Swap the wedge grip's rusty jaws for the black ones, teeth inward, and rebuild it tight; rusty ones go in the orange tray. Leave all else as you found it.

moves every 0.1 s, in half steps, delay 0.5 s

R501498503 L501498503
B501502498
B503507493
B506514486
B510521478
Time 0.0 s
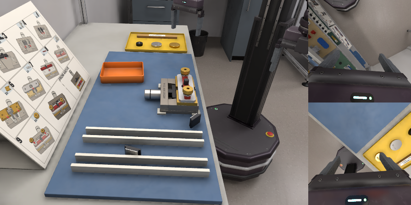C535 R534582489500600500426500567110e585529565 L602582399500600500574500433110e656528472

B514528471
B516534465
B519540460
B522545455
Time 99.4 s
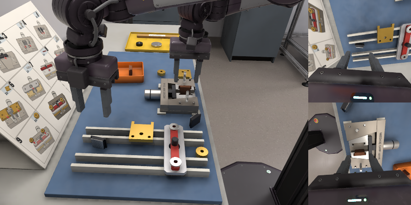C535 R528593409500600500400500504050e607537454 L470581353499600500597501474052e556511358

hold
hold
hold
hold
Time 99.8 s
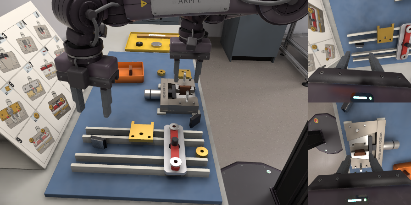C535 R528593409500600500400500504050e607543453 L470581353500600500597500474052e556518357

R501516503 L504514502
R501530503 L502530501501500498500
R501530503 L502540501
R500520500 L501542503500502500500
R502510501 L504546502
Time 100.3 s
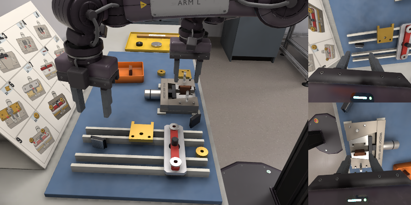C535 R528593409500600500400500504050e607543453 L470581353500600500597500474052e556518357

L504546500
L504542500
R502498501 L502534501
L504524502
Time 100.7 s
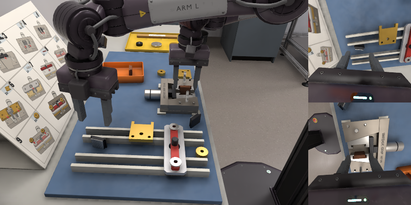C535 R528599409500600500400500504050e607543454 L470588353501600500597499474052e555517358

L506514502
L504504500
hold
hold
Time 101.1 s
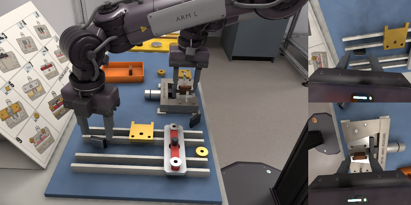C535 R528599409500600500400500504050e607543454 L470600353501600500596499473052e552514357

R502498501500500500460 L506496502499500502460
R502500501500500500460 L506496502499500502460
R502500501500500500460 L506498502500500500460
R502498501500500500460 L504496500
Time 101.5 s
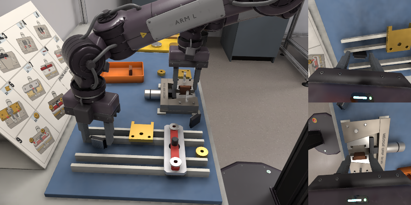C535 R528599409500600500400500504050e607543454 L470602353501600500596499474052e551513357

R502498501500500500490 L504496500500500500460
R502498501500500500490 L504496500500500500490
R502498501500500500490 L504496500500500500490
L504496500500500500490
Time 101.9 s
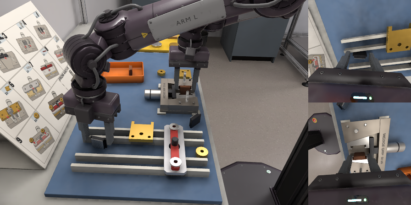C535 R528599409500600500400500504039e607543454 L470602354500600500596500474047e552513357

hold
hold
hold
hold
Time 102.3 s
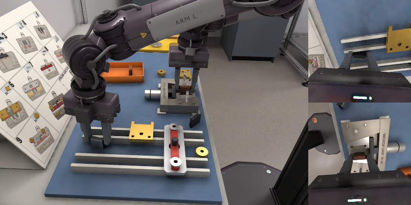C535 R528599409500600500400500504039e607543454 L470602353501600500596499474039e551513357

hold
hold
L508494501
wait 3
R502494501 L504490500
R502480501e496482498 L504478500e499480497
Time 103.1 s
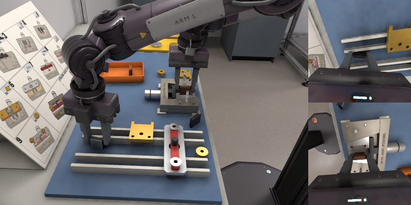C535 R527599409500600500400500504039e607543454 L470602353501600500596499474039e552513357

R502464501e496464498 L506462500e498462499
R504452502e496458498 L506448500e497456501
R504450502e497460497 L507448503e499458502
R503456503e495460496 L506454500e496456498
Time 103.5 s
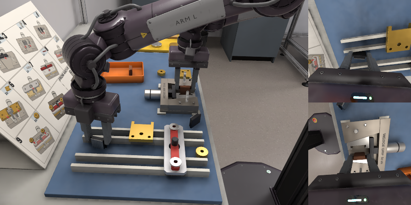C535 R527599409500600500400500504039e607543454 L470602353501600500596499474039e552513357

R501464503e495460496 L504462500e493452497
R500478500e495464496 L504476500e490452493
Le492472494
hold
